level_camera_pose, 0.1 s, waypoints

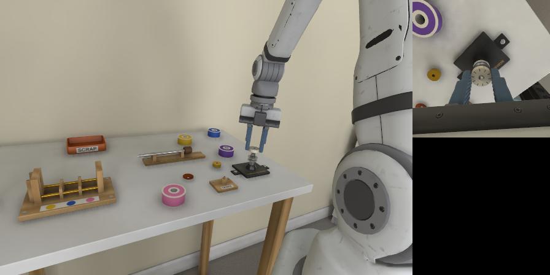R 168 245 637, 0 100 0, 98 0 -22, 29. Base. Camera 324, 3 34 94, 100 -9 0
R542561409500600500598500478029 B500500500

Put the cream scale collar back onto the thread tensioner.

R542563409500600500598500478023 B500500501
